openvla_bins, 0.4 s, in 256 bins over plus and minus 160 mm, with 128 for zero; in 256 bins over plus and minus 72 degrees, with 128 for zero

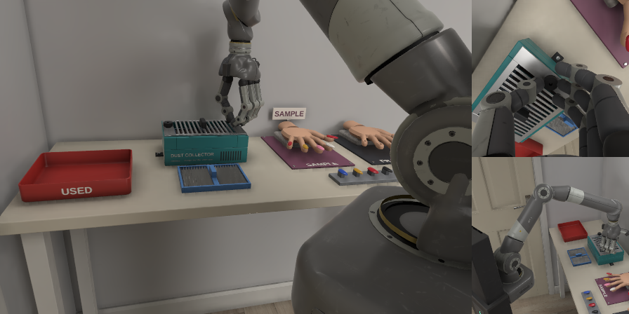R 2 -116 931, -5 93 37, 81 26 -53, 21, tips 0 -22 175, 30 16 176, 0 22 178, -30 15 176. Base. Camera 347, 6 -93 -37

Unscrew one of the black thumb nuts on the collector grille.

128 128 128 132 51 98 10 128 128 128 128 128 128 128 127 128 128 128 128 128 128 128
